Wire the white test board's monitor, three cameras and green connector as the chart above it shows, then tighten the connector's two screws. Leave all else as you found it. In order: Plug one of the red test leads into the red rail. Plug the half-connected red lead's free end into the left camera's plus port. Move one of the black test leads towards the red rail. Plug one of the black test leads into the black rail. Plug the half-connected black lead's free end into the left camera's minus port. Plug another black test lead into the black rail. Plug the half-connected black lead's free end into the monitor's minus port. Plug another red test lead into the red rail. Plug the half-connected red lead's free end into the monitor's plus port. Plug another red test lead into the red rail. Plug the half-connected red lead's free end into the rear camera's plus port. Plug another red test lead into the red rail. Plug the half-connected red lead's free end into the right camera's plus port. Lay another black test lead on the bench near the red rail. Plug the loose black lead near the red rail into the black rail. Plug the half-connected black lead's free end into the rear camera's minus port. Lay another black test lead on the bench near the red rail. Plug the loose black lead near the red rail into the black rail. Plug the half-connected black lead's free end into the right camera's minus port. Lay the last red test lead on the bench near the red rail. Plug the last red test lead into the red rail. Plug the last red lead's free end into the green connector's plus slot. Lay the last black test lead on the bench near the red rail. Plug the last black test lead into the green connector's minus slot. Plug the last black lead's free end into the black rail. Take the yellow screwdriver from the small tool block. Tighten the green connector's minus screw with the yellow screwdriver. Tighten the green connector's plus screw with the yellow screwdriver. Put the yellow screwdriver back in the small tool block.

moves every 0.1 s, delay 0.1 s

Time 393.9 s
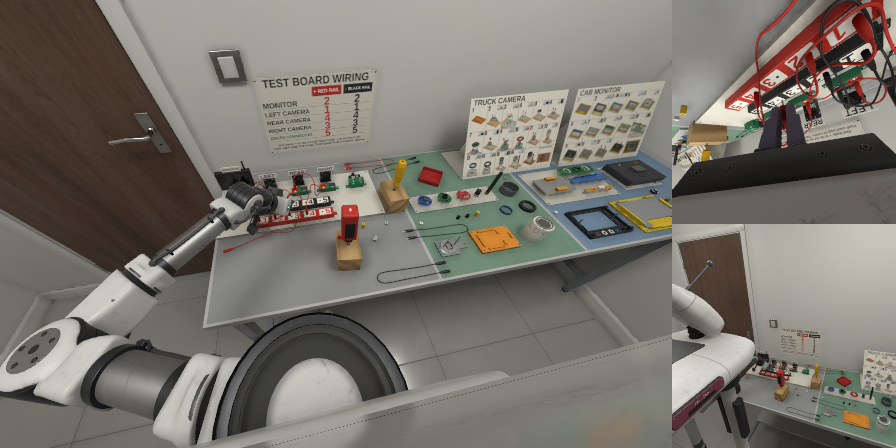C552 R463643380522575562406500533008e411592262 E489552

R500513500
R500505499
hold
R500500500
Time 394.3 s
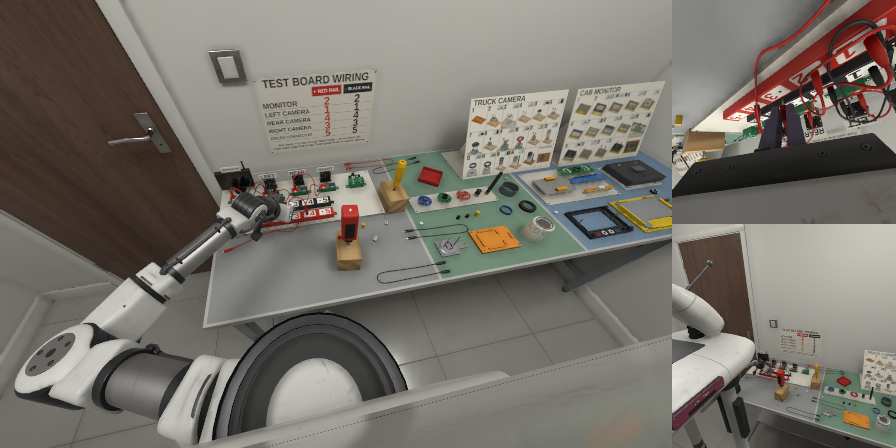C552 R463648380521575563405500532008e412597262 E489552

hold
hold
R500504499
R501508499
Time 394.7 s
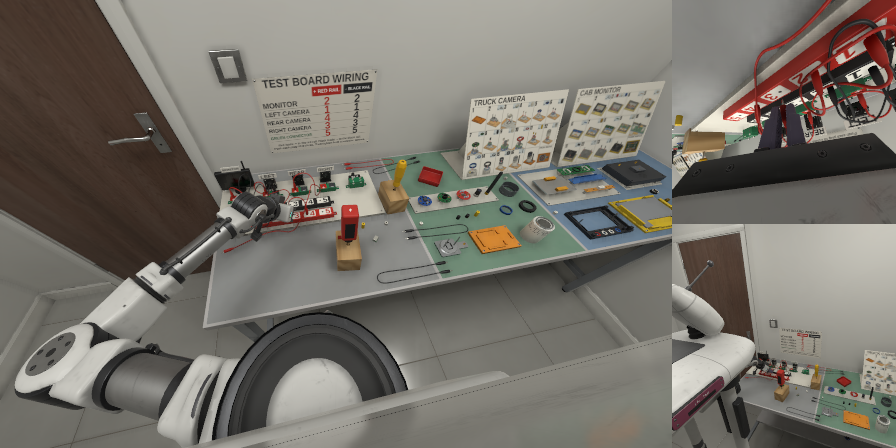C552 R463648380521575563405500532008e412597262 E489552

R500508499
R500506500
R500505500
R500504500
